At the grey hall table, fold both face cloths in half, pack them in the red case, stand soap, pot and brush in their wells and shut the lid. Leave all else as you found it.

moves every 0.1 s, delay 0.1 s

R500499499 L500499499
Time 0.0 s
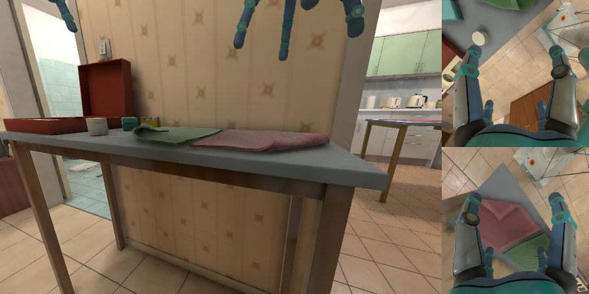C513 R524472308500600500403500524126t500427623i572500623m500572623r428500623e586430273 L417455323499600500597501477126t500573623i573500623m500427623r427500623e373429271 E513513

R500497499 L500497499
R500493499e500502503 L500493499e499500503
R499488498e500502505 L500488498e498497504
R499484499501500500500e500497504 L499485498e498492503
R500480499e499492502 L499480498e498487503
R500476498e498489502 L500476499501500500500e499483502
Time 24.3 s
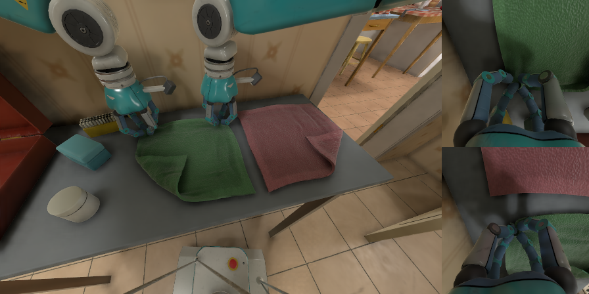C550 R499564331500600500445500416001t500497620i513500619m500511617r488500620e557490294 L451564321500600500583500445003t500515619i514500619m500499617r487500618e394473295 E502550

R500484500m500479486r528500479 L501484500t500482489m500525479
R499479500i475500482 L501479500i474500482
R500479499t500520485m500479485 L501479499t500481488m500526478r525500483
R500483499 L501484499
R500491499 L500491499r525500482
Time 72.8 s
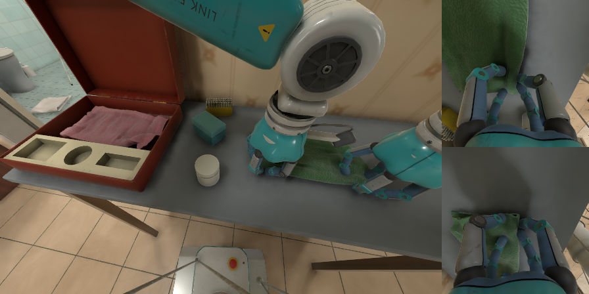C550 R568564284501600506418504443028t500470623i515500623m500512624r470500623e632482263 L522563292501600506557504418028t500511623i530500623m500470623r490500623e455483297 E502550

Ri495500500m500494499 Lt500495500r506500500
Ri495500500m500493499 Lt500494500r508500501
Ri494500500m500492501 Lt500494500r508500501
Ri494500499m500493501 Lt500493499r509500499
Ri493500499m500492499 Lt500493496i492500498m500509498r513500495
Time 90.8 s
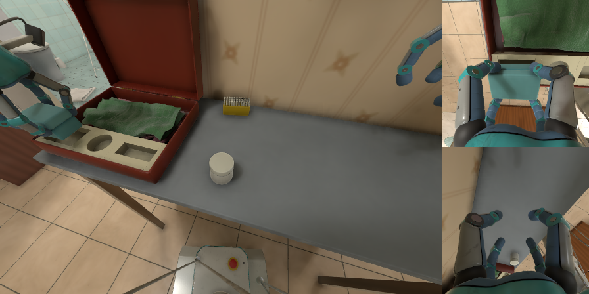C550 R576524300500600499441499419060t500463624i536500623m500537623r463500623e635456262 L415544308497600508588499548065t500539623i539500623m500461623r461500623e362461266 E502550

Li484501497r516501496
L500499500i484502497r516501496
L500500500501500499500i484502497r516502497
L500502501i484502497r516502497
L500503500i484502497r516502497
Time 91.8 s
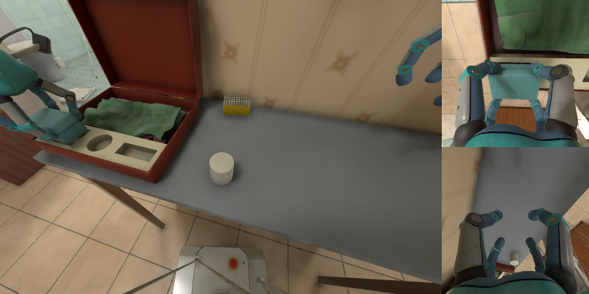C550 R576524300500600499441499419060t500463624i536500623m500537623r463500623e635456262 L415547308498600508587498548065t500539623i539500623m500461623r461500623e362463267 E502550

L500504500i484502497r516502497
L500504499i484502497r516502496
L500505499i484502497r516502496
L500504499i484502497r516502496
L500503499i484502496r516502496
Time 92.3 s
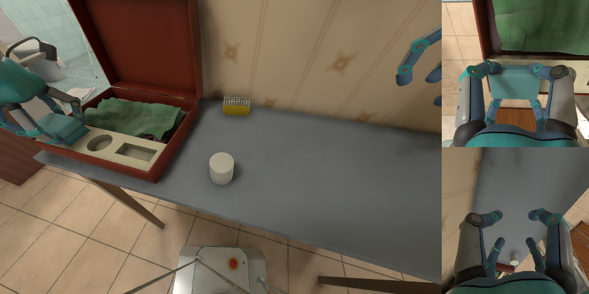C550 R576524300500600499441499419060t500463624i536500623m500537623r463500623e635456262 L415550308499600508587497548065t500539623i539500623m500461623r461500623e362465267 E502550

L500502499i484502496m501516497r516502496
L500502499i484502496m501516497r516502496
L500502500i484502497m501516497r516502496
L500501500i484502497m501516497r516502496
L500502499i484502497m501516497r516502496
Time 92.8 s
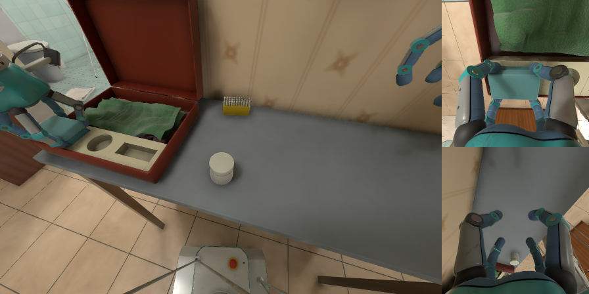C550 R576524300500600499441499419060t500463624i536500623m500537623r463500623e635456262 L415552308499600508587497548065t500539623i539500623m500461623r461500623e363466267 E502550

Li484502497m501516497r516502496
Li484502497m501516497r516502497
Li484503497m501516497r516503497
Li484503497m501516497r516503497
Li484503497m501516497r516503497
L500499500i484503497m501516497r516503497
Li484503497m501516497r516503497
Li484503497m501516497r516503497
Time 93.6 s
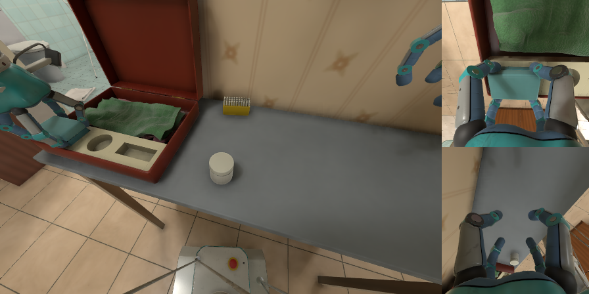C550 R576524300500600499441499419060t500463624i536500623m500537623r463500623e635456262 L415552308498600508587497548065t500539623i539500623m500461623r461500623e363466268 E502550

Li484503497m501516497r516503497
L500499499500500500500i484503497m501515497r516503497
Li484503497m501515497r516503497
L500499500i484503497m501515497r516503497
Li484503496m501515497r516503496
Lt500492499i488502498m501511498r511502498
Lt500498500i497501500m500503500r503501500
Lt500501500i501500500m500499500r499500500
Lt500502500i502500500m500498500r498500500
Lt500503500i503500500m500497500r497500500
hold
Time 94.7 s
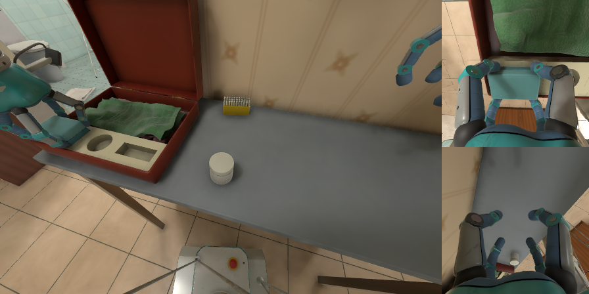C550 R576524300500600499441499419060t500463624i536500623m500537623r463500623e635456262 L415552308498600508587498548070t500542623i542500623m500459623r459500623e363466268 E502550

Lt500502500i502500500m500498500r498500500
Lt500501500
L500497499t500504500i504500500m500495500r493500500
L500487499t500505500i505500500m500495500r491500500
L501476498r490500500
L504465498500502500500r496500500
L510461497500505500500t500495500i495500500m500505500r506500500
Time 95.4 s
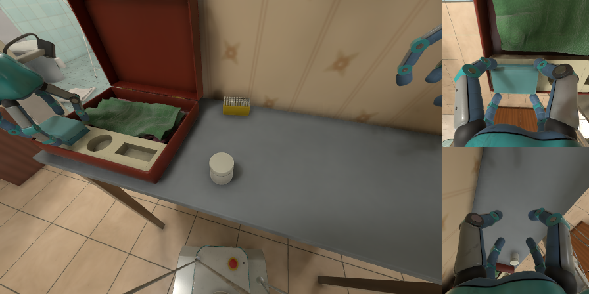C550 R576524300500600499441499419060t500463624i536500623m500537623r463500623e635456262 L415547308498600508587497548082t500548623i547500623m500453623r451500623e362463267 E502550

L521471495500511500500r512500500
L529485492499516501500t500495500i495500500m500505500r511500500
L533495492499518501500t500495500i495500500m500505500r505500500
L534498492499518500500t500495500i495500500m500505500r503500500
L533499492499517500500t500498500i497500500m500503500r503500500e518505523
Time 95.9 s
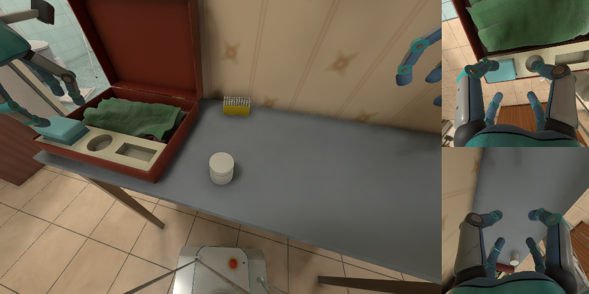C550 R576524300500600499441499419060t500463624i536500623m500537623r463500623e635456262 L425535306499600508595499532072t500543623i543500623m500457623r460500623e365460271 E502550

L533499492499517501500t500495499i491500499m500509499r510500498
L533499491499518501500t500497500i496500500m500504500r504500500
L533499491499518500500t500493499i491500499m500509499r508500499
L533499492499518500500t500501501i503500501m500497501r495500501
L533499492499517501500
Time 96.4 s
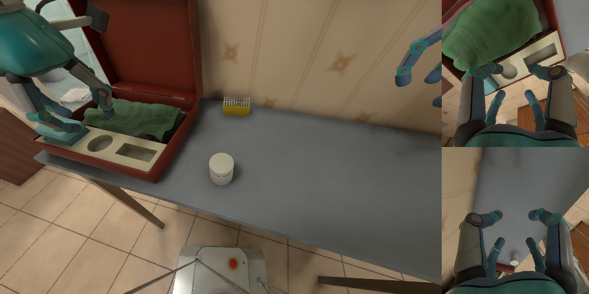C550 R576524300500600499441499419060t500463624i536500623m500537623r463500623e635456262 L445536301500600506600500495056t500535623i534500623m500466623r467500622e376464284 E502550

L533499491499517501500
L533498491499518500500i502500500
L533499491499518500500r499500500
L533499492499517501500
L533499492499517501500e532502516
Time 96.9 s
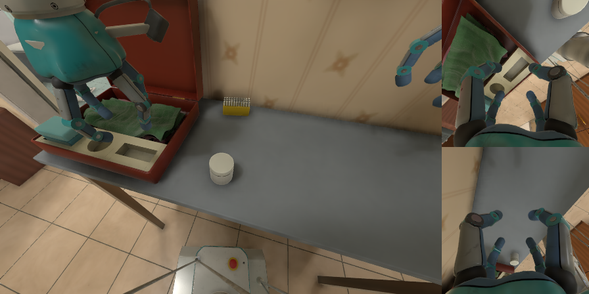C550 R576524300500600499441499419060t500463624i536500623m500537623r463500623e635456262 L461536297501600504594500466062t500538624i538500624m500462624r462500623e392468295 E502550

L533499492499518500500e533500514
L532498491499518500500
L533498491499517500500
L533499492499517500500
L533499492499518500500
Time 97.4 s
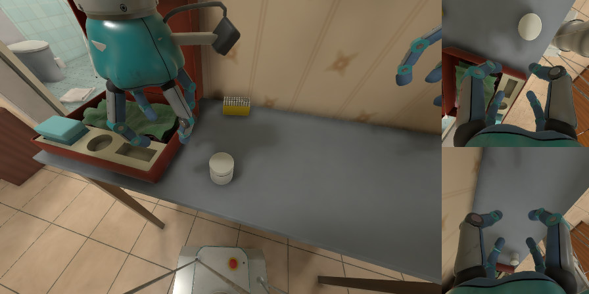C550 R576524300500600499441499419060t500463624i536500623m500537623r463500623e635456262 L480536293501600502576501435062t500538624i538500623m500462624r462500623e410468302 E502550

L532502491499517500500
L530506492500516501500
L525514494500513501500
L518522495500510500500
L509524497
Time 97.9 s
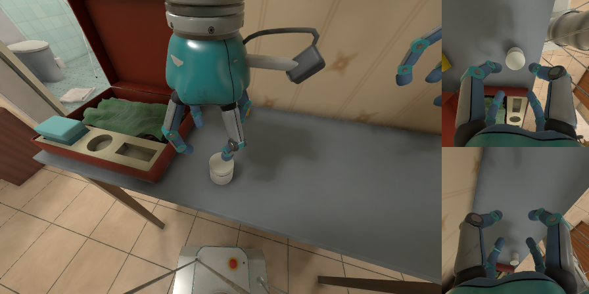C550 R576524300500600499441499419060t500463624i536500623m500537623r463500623e635456262 L496538289500600500555501416062t500538624i538500623m500462624r462500623e428471304 E502550

L502520499
L500511499
hold
L500499499500501500500
hold
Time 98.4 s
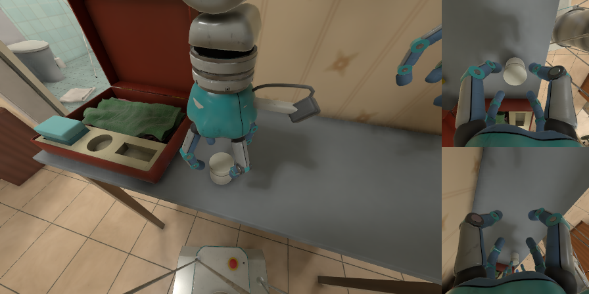C550 R576524300500600499441499419060t500463624i536500623m500537623r463500623e635456262 L499548288500600500549500413062t500538624i538500623m500462624r462500623e431477303 E502550

L500499499500500500500
hold
L500500500
L499508500
L499516500
L499518500
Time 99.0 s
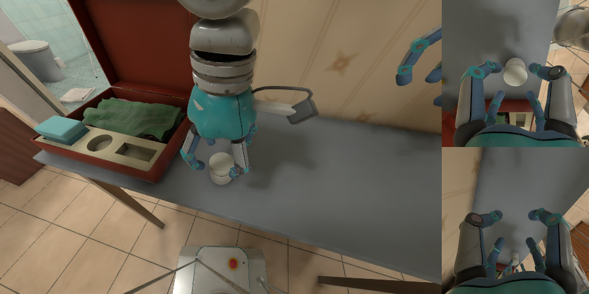C550 R576524300500600499441499419060t500463624i536500623m500537623r463500623e635456262 L499549288500600500549500413062t500538624i538500623m500462624r462500623e431478303 E502550

L499515500
L500508500
hold
hold
L499499499t500494500i495500500m500506500r505500500
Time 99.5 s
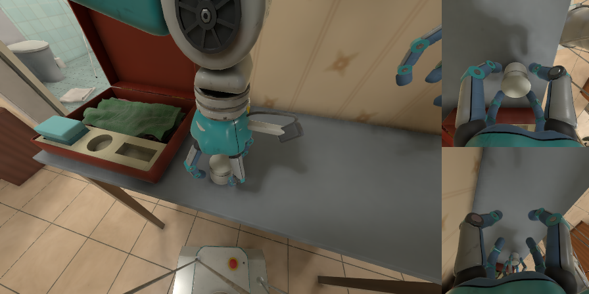C550 R576524300500600499441499419060t500463624i536500623m500537623r463500623e635456262 L499556289500600500549500413062t500538624i538500623m500462624r462500623e432481302 E502550

hold
Lt500494500i494500500m500506500r505500500
Lt500494500i494500500m500506500r505500500
Lt500494500i494500500m500506500r505500500
Lt500494500i494500500m500506500r505500500
